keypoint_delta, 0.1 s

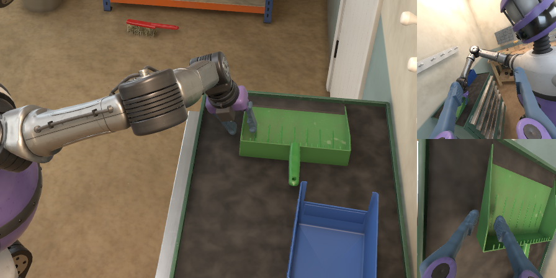R 93 1063 1171, 37 91 20, 92 -33 -19, 32. L -351 697 1408, 26 7 -96, -96 13 -25, 100. Camera 1106, 1 69 73, 100 -2 0

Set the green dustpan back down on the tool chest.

R497467497 L500500500
